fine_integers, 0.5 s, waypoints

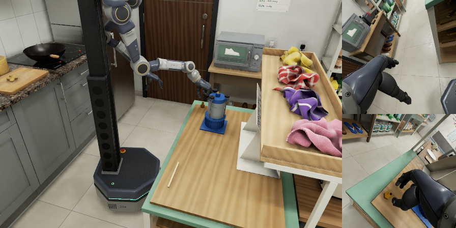R 542 -3 893, 0 -1 -100, 100 2 0, 35, tips 15 22 124, 24 72 125, 6 72 125, -10 40 66, -21 39 59. L 191 289 797, 0 0 -100, -96 -29 0, 96, tips 15 12 123, 21 -106 124, 4 -106 125, -13 -107 122, -28 -104 102. Base. Camera 370 -1440 1655, -2 85 -53, 100 4 2
54163,-294,89301,21977,22374,-28,3504,1464,2182,12411,2378,7185,12515,590,7187,12476,-990,4030,6593,-2116,3926,5911,19099,28932,79677,25262,-18646,12,9600,1502,1199,12309,2112,-10567,12423,400,-10621,12530,-1256,-10689,12155,-2817,-10437,10222,0,0,0

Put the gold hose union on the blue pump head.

54032,-97,83050,22084,22420,-7,3423,1464,2247,12436,2354,7153,12533,589,7193,12473,-993,4030,6589,-2129,3930,5901,19104,28935,79670,25267,-18651,18,9600,1501,1197,12309,2112,-10565,12424,400,-10619,12530,-1257,-10691,12154,-2817,-10436,10223,0,3,1
